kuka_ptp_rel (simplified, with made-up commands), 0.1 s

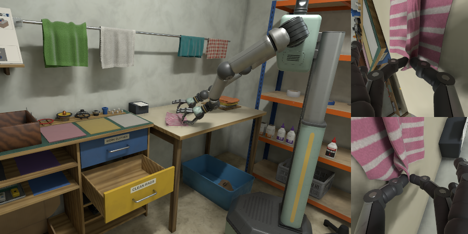R joints 52 14 -100 25 6 7 87, 792 -176 796, 75 32 -58, 54 21 81, 0, tips 0 -10 144, 23 78 145, 0 6 145, -23 78 145. L joints 57 5 -115 61 -18 -67 145, 647 57 797, 78 25 -58, -53 -24 -81, 0, tips 0 10 145, 23 -82 143, 0 -8 146, -23 -82 144. Torso joints 863. Base. Camera 84 1497 1286, 39 -88 -29, -91 -42 6

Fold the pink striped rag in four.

R: PTP_REL {A1 0.01, A2 0.03, A3 0.00, A4 0.07, A5 -0.01, A6 -0.04, A7 -0.01}
